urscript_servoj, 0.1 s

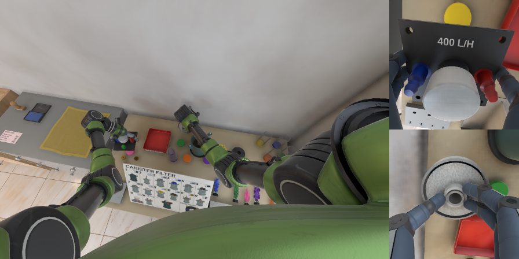R joints -19 13 74 -23 -53 -142, 585 -82 100, 0 0 -100, -98 17 0, 23, tips 0 -20 145, 12 19 146, -12 20 146. L joints 15 22 62 35 -104 63, 562 286 111, 0 0 -100, -26 -97 0, 113, tips 0 64 146, 12 -66 147, -12 -66 147. Torso joints 759. Base. Head -14 63. Camera 97 -14 984, 44 -11 -89, -25 -97 0
servoj([-0.3358, 0.2188, 1.2938, -0.4079, -0.9211, -2.4808]) # right
rq_move(209) # right
set_thumb([0.000, -0.020, 0.145]) # right
set_index([0.012, 0.019, 0.146]) # right
set_middle([-0.012, 0.020, 0.146]) # right
servoj([0.2590, 0.3921, 1.0770, 0.6082, -1.8117, 1.0916]) # left
rq_move(26) # left
set_thumb([0.000, 0.064, 0.146]) # left
set_index([0.012, -0.066, 0.147]) # left
set_middle([-0.012, -0.066, 0.147]) # left
set_torso([0.759])
set_base([0.000, 0.000, 0.0000])
set_head([-0.2505, 1.0972])

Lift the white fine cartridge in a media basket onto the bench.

servoj([-0.3367, 0.2506, 1.0998, -0.4706, -0.7686, -2.3852]) # right
rq_move(239) # right
set_thumb([0.000, -0.011, 0.142]) # right
set_index([0.012, 0.011, 0.144]) # right
set_middle([-0.012, 0.012, 0.144]) # right
servoj([0.2587, 0.3920, 1.0803, 0.6084, -1.8147, 1.0941]) # left
rq_move(57) # left
set_thumb([0.000, 0.020, 0.146]) # left
set_index([0.012, -0.029, 0.149]) # left
set_middle([-0.012, -0.029, 0.149]) # left
set_head([-0.2493, 1.0971])
